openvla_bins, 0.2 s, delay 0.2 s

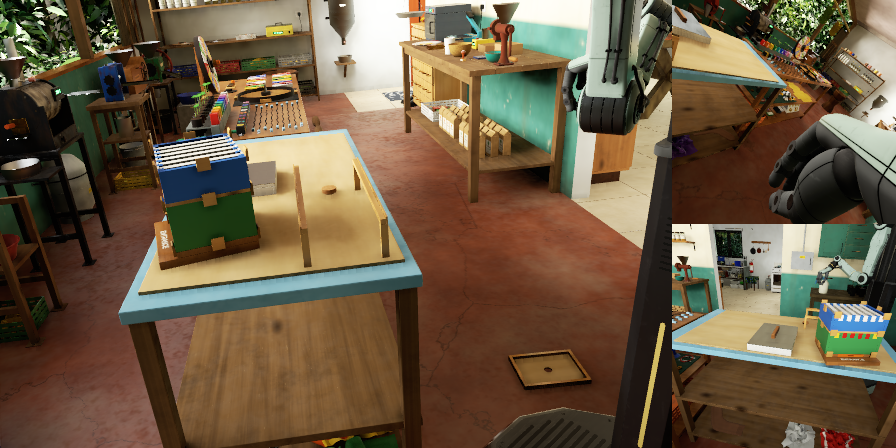R 622 -305 1395, 0 86 50, -54 -42 73, 3, tips 20 46 148, 31 67 150, 8 69 149, -14 49 75. Base. Camera 1403, -8 -91 -40

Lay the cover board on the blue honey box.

142 140 158 129 145 134 65 128 128 128 128 128 128 128 128 128 128 128 128 128 128 128
